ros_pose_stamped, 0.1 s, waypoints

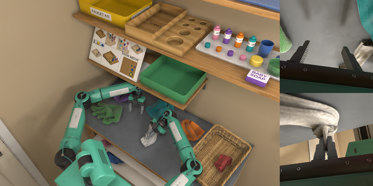R 540 71 51, -73 33 -60, -41 -91 0, 6. L 658 262 69, -28 -12 -95, 35 -94 1, 76. Base. Camera -156 -465 1362, 54 45 -71, 61 -79 -4
right_pose: {position: {x: 0.5401, y: 0.0710, z: 0.0510}, orientation: {x: -0.875, y: 0.188, z: 0.435, w: 0.095}}
right_gripper: {position: 0.0059}
left_pose: {position: {x: 0.6583, y: 0.2615, z: 0.0688}, orientation: {x: 0.972, y: 0.177, z: -0.151, w: 0.034}}
left_gripper: {position: 0.0756}
base: {forward: 0.0000, left: 0.0000, turn_left: 0.000}

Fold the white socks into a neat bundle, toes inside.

right_pose: {position: {x: 0.5422, y: 0.0704, z: 0.0495}, orientation: {x: -0.874, y: 0.187, z: 0.439, w: 0.094}}
right_gripper: {position: 0.0044}
left_pose: {position: {x: 0.6608, y: 0.2610, z: 0.0678}, orientation: {x: 0.972, y: 0.177, z: -0.152, w: 0.033}}
base: {forward: 0.0002, left: 0.0002, turn_left: 0.001}
